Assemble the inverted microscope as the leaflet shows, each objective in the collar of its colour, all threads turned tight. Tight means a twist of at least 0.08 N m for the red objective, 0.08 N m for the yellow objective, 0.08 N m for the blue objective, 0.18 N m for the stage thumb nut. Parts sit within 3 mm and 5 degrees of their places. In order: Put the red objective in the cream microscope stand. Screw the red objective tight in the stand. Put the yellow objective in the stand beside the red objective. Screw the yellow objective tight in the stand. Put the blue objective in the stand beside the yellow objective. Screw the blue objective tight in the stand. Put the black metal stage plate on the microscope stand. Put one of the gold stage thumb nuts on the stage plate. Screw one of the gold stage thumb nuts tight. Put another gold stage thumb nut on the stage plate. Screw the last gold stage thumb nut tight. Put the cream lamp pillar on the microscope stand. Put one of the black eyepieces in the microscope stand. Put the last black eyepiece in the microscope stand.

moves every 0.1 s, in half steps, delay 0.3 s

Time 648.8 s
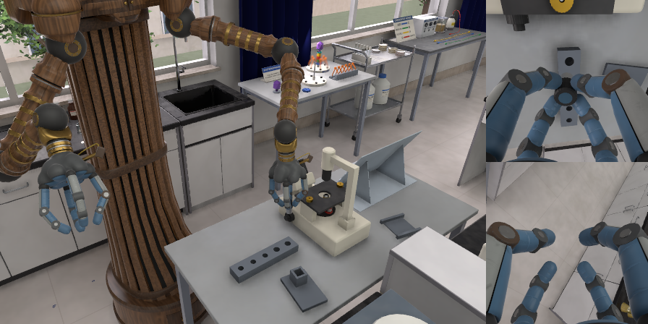C531 R400648431534571438418490444050t500465679i535500679m500535679r465500679e303659517 L541710534509599488598489482025t500521679i523500679m499476680r478500679e542600636

L499476624475500485500
L497478624477500487500
L499478622480500487500
L499480620484500489500
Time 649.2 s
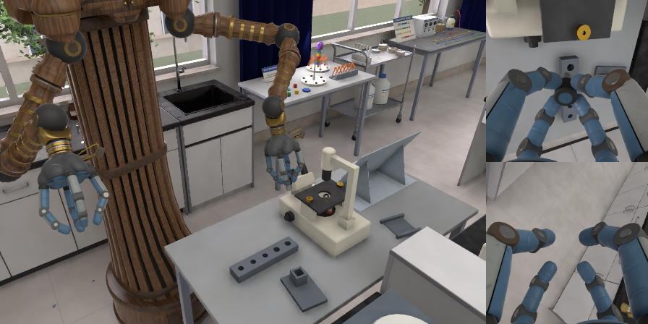C531 R400647431534571438418490443050t500465679i535500679m500535679r465500679e303659517 L542698559523592469595472486025t500521679i523500679m499476680r478500679e545593675

L499486618486500491500
L499496616488500494500
L502514604490500494500
L505532582492500496500
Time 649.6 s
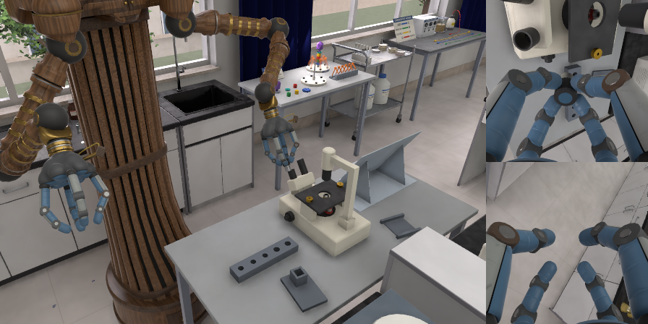C531 R401647431534571438418490444050t500465679i535500679m500535679r465500679e303659517 L542694584530585457592463490025t500521679i523500679m499476680r478500679e535593710

L510542540
L514542503t500489494i483500491m502518491r514499492
L508526488t500490495i485500492m503516492r513499493
Lt500489495i483500491m503518491r514499493
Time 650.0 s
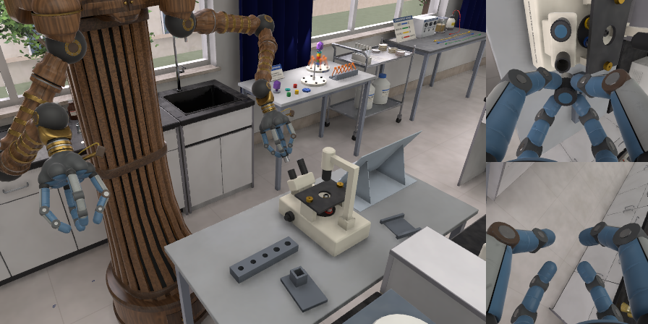C531 R400647431534571438418490444050t500465679i535500679m500535679r465500679e303659517 L543698601533582453591459492025t500521679i523500679m499476680r478500679e524595727

Lt500490495i484499492m502517491r512499493
Lm502517492r512499494
hold
hold
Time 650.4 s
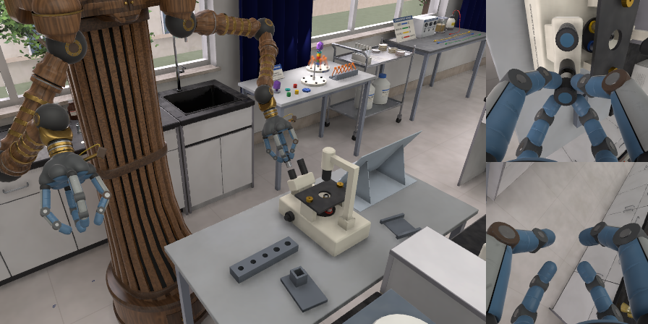C531 R401648430534571438418490444050t500465679i535500679m500535679r465500679e304658517 L545703600532582453591459492025t500521679i523500679m500476680r478500679e524599726

L502504496
L504508494
L504510494
L504508494
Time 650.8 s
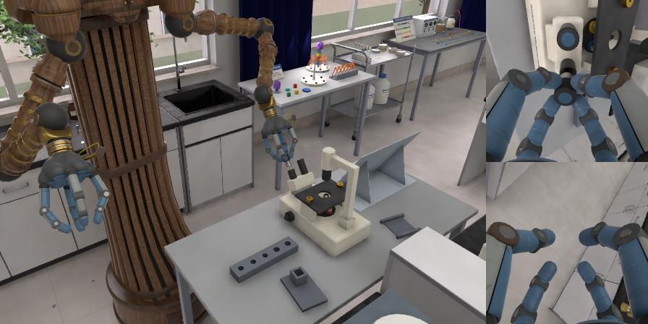C531 R401647431534571438418490444050t500465679i535500679m500535679r465500679e303659517 L544703600533582453591459492025t500521679i523500679m500476680r478500679e524598727

L502506494
L502506496498500500500
L502508498
L502506498t500489495i482499491m502519490r514500493
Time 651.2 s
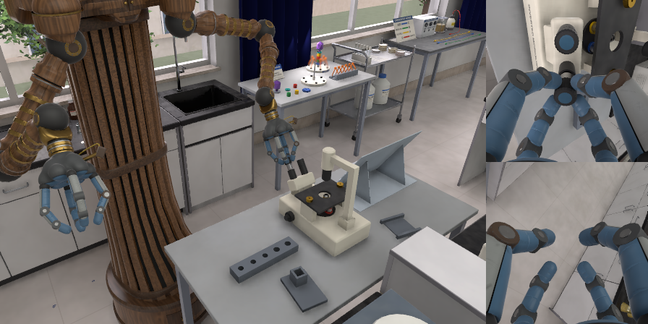C531 R401647431534571438418490444050t500465679i535500679m500535679r465500679e303659517 L546705598532582453591459492025t500521679i523500679m500476680r478500679e525600725

L500502498t500488494i481499490m502521489r516500492
Li480499489r517500491
hold
hold
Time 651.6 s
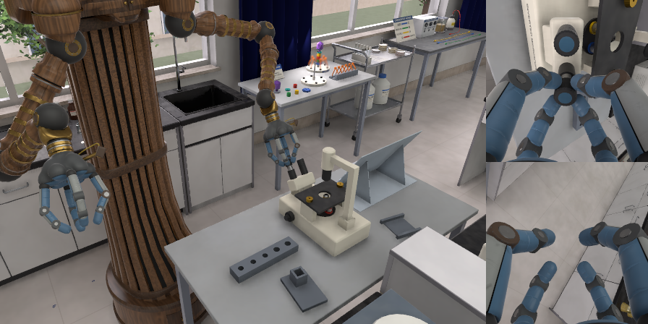C531 R401647431534571438418490444050t500465679i535500679m500535679r465500679e303659517 L547707597532582452591459492025t500521679i523500680m500476680r478500679e525602724

L502510494
L506520488
L506520488
L504512494
hold
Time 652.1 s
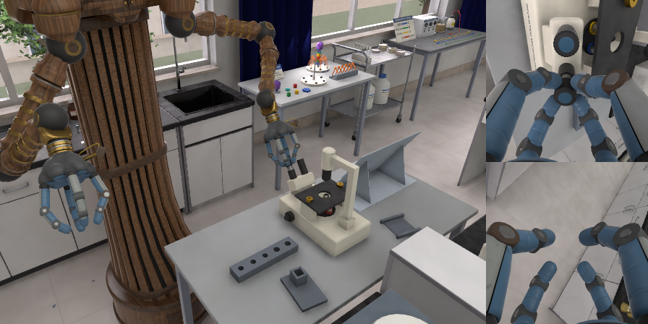C531 R401647431534571438418490444050t500465679i535500679m500535679r465500679e303659517 L547708597532582452591459492025t500521679i523500679m500476680r479500678e525603723

hold
L500504500t500493497i490499495m501511495r508500496
Lt500499500i499500500m500501500r501500500
Lt500501500i501500500m500499500r499500500
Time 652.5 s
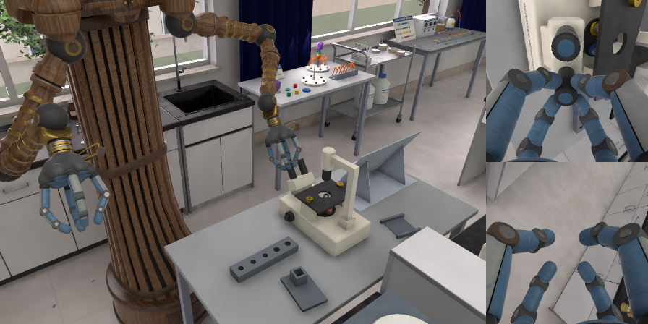C531 R401647431534571438418490444050t500465679i535500679m500535679r465500679e304659517 L548710595532582452591459492025t500521679i523500679m500476679r479500679e526605721

Lt500501500i501500500m500498500r499500500
Lt500502499i502500499m500498499r498500499
Lt500502499i503500499m500498499r498500499
Lt500509499i508500500m500493500r491499500
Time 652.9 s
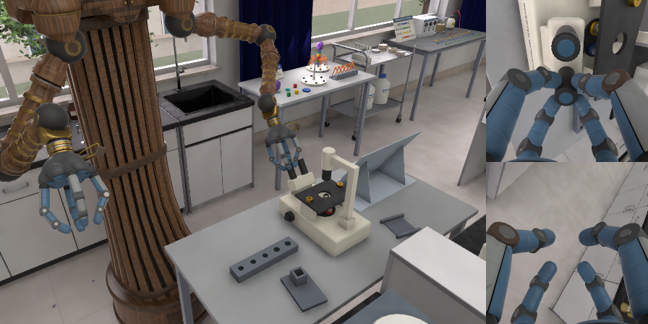C531 R401647431534571438418490444050t500465679i535500679m500535679r465500679e304659517 L548711595532582452591459492028t500523680i525501680m499475680r477501679e526605721

Li507500500
Li504500500m501496500r495500500
Lt500501500
L494484508
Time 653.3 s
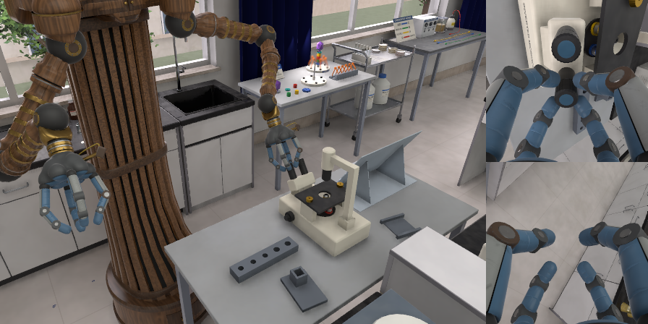C531 R401647431534571438418490444050t500465679i535500679m500535679r465500679e303659517 L548711595532582452591459492039t500529679i530501679m499470679r471500678e526605721

L485458523
L495434530500496500500t500506500i506499500m500494500r494500501
L523416525500490502500t500508500i508499500m500492500r492500501e501436520
L557416516498480502500i507500500r493500500e506440512
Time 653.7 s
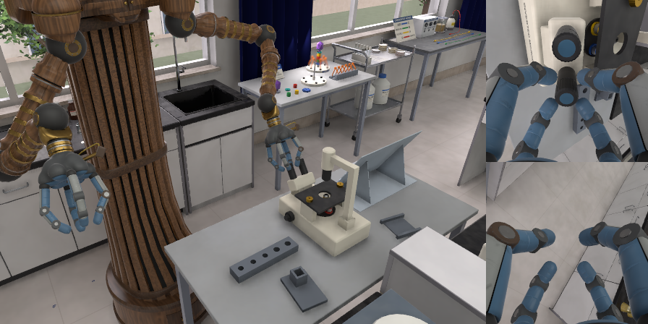C531 R401647431534571438418490444050t500465679i535500679m500535679r465500679e303659517 L547709596532582452591459493044t500532679i532501679m500468679r469500678e525602724

L589430516496470502500
L603440522492460502500
L603442532490454502500
L586438552486450499500
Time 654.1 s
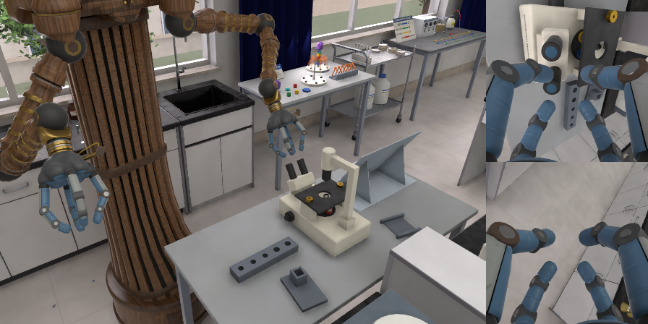C531 R400647431534571438418490444050t500465679i535500679m500535679r465500679e303658517 L553694601536582454592460500058t500539679i538500679m500461679r462500679e525592727

L559434570484446497500
L533438573484450495500
L512452559486462495500
L503472536490476496500
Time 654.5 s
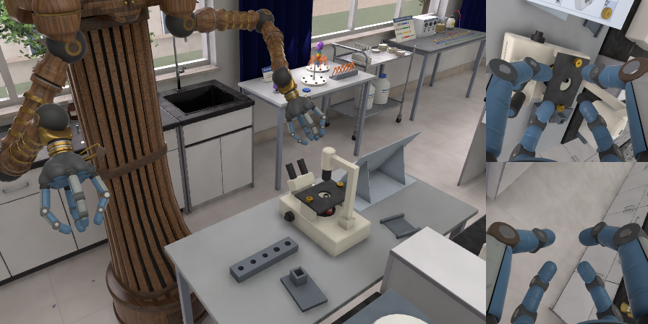C531 R401647430534571438418490444050t500465679i535500679m500535679r465500679e303658517 L575681608548579463587463533060t500540679i540500679m500460679r460500679e522589731

L499490514
hold
hold
L496498502
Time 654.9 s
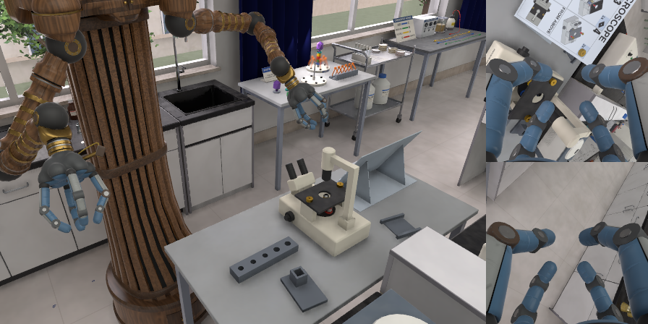C531 R400647431534571438418490444050t500465679i535500679m500535679r465500679e304658517 L580670621560575471572467561060t500540679i540500679m500460679r460500679e513595740

hold
hold
L494498504
hold
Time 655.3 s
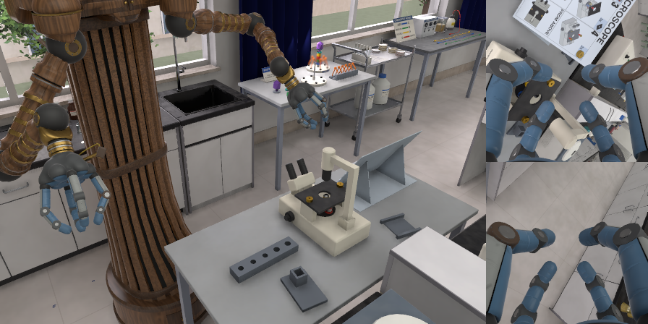C531 R401647431534571438418490444050t500465679i535500679m500535679r465500679e304658517 L581670621560575471572466561060t500540679i540500679m500460679r460500679e513595740

hold
hold
hold
hold
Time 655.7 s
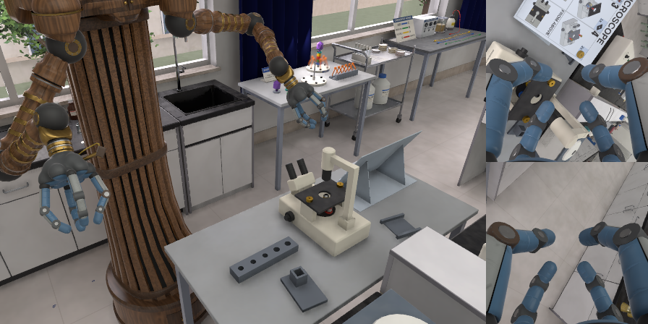C531 R401647431534571438418490444050t500465679i535500679m500535679r465500679e304658517 L580670622560574471572466561060t500540679i540500679m500460679r460500679e512595741

hold
hold
hold
hold
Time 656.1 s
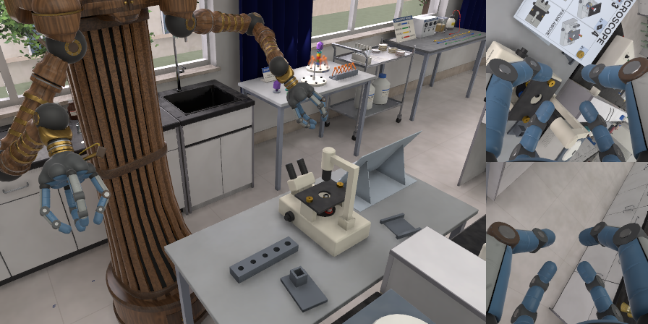C531 R401647431534571438418490444050t500465679i535500679m500535679r465500679e304658517 L580670621560574471572466561060t500540679i540500679m500460679r460500679e512595741

hold
hold
